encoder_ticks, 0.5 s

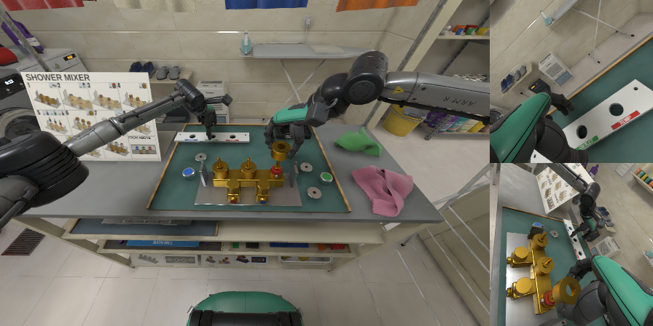R joints 109 58 -95 120 -94 55 -162, 473 -92 164, 0 0 -100, 68 73 0, 41, tips 15 19 124, 24 75 125, 6 74 125, -10 42 56, -22 41 51. L joints 84 28 -77 67 51 -62 43, 700 143 58, 0 0 -100, -100 1 0, 72, tips 15 -3 125, 24 -90 125, 6 -90 126, -10 -40 66, -21 -39 60. Torso joints 224. Base. Head 1 39. Camera 150 1 453, 68 1 -73, 1 -100 0
3293,2705,966,3408,983,2677,202,41,15,19,124,24,75,125,6,74,125,-10,42,56,-22,41,51,3000,2370,1176,2811,2633,1347,2535,72,15,-3,125,24,-90,125,6,-90,126,-10,-40,66,-21,-39,60,224,0,0,2048,2055,2488

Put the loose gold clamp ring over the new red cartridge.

3236,2706,937,3409,922,2627,205,26,18,52,114,22,56,121,6,57,119,-10,43,56,-21,41,51,3000,2371,1176,2812,2633,1347,2535,72,15,-4,125,24,-90,125,6,-90,126,-10,-40,66,-21,-39,59,224,0,0,2048,2055,2488
